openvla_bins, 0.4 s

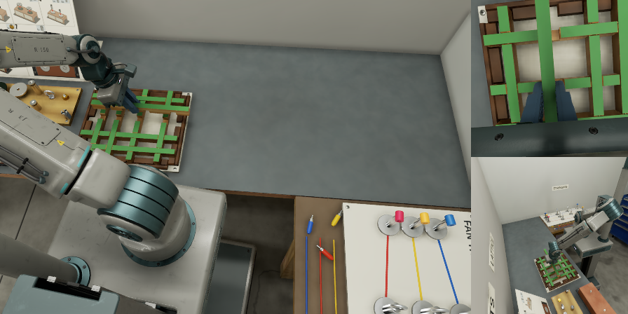R -285 -144 1018, 33 46 83, -10 89 -45, 14. Base. Camera 1762, -2 -46 -89

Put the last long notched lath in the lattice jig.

109 140 136 128 128 126 0 128 128 128
